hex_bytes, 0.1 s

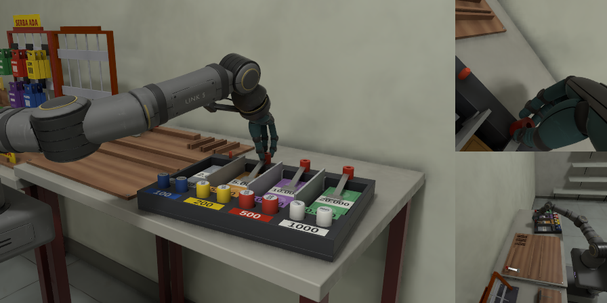R 76 267 870, 7 100 1, 51 -4 86, 13, tips 12 30 105, 19 55 106, 3 57 107. Base. Camera 324, 0 29 96, 100 1 0

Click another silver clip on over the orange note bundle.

8037FD81F800800800FFF800800800800800800800800800800800800
